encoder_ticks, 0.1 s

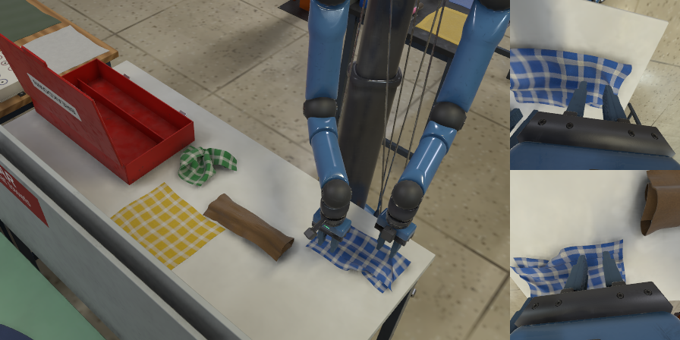R joints -4 5 89 2 -96 -140, 460 -184 57, -4 3 -100, -59 -81 0, 30. L joints -30 16 76 1 -89 -11, 477 -19 62, 3 -3 -100, 65 76 -1, 31. Torso joints 828. Base. Camera 1374 -416 1305, -69 1 -72, -1 100 3
2006,2106,3060,2068,956,456,30,1704,2224,2916,2057,1033,1928,31,828,0,0,2048

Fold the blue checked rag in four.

2016,2089,3071,2061,971,445,30,1709,2282,2821,2052,1063,1906,31,828,0,0,2048
